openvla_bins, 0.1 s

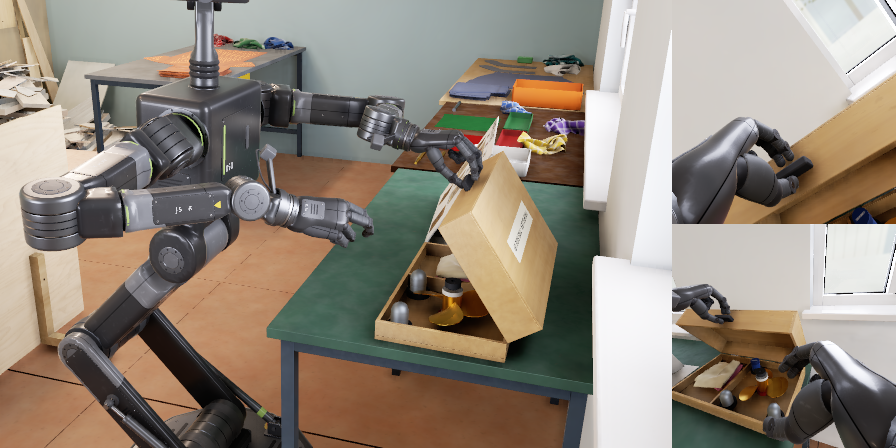R 19 12 1403, 38 42 82, 92 -12 -36, 60, tips 15 9 124, 24 84 125, 6 84 125, -10 40 66, -21 39 59. L 271 -96 1561, 57 81 10, -75 48 46, 18, tips 15 -30 125, 23 -63 125, 6 -63 126, -10 -40 66, -21 -39 60. Base. Camera 1556, 2 -93 -36

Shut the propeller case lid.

128 128 128 128 128 128 159 128 128 128 128 128 128 128 128 128 128 128 128 128 128 128 126 128 129 127 129 125 55 128 128 128 128 128 128 128 127 127 128 128 128 128 128 128 128 128 128
